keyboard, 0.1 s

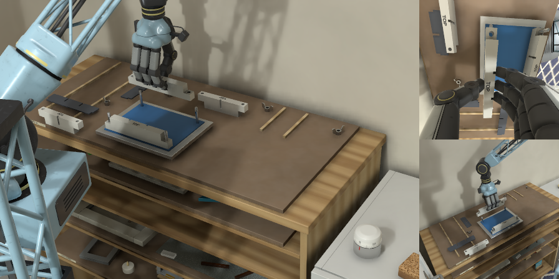R -194 872 1679, -3 100 -3, -57 -4 -82, 14, tips 0 -20 175, 30 18 178, 0 18 178, -30 18 178. Camera 1010, -3 54 84, 100 6 0

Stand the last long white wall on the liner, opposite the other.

> d4 f4 s2 x14
